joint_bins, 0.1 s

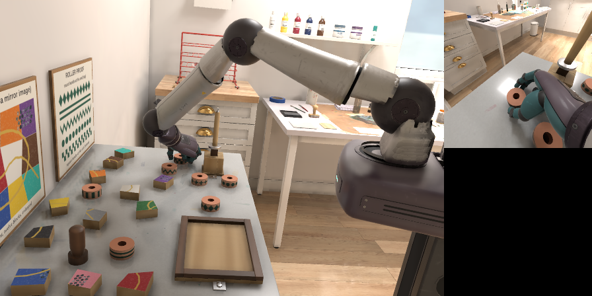R joints 1 75 -13 60 136 -61 -5, 645 -249 21, 38 -46 -80, -77 -64 0, 49, tips 15 15 124, 24 78 126, 6 79 125, -10 40 67, -21 39 60. Torso joints 713. Base. Camera 191 792 453, 27 -91 -33, -94 -32 9

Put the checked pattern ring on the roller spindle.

128 128 128 128 128 128 128 111 128 130 128 128 125 128 128 130 128 128 128 128 128 128 128 128 128 128 128
